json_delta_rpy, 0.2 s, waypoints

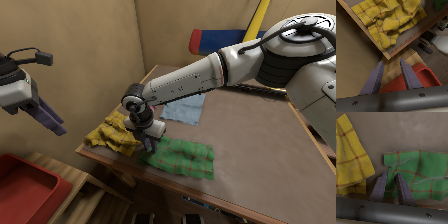R 375 70 794, -1 -4 -100, -37 -93 4, 25. L 374 353 941, 0 0 -100, -74 -67 0, 44. Base. Head 0 45. Camera 151 0 1231, 71 0 -71, 0 -100 0

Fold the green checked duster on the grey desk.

{"right": {"position": {"x": -2.3, "y": -7.3, "z": -5.0}, "rotation": {"roll": -1.2, "pitch": 0.5, "yaw": 0.0}, "grip": 0.16}, "left": {"position": {"x": 0.4, "y": 0.0, "z": 0.2}}, "base": {"forward": 0.0, "left": -0.1, "turn_left": 0.0}, "head": {"pan": 0.1, "tilt": 0.0}}
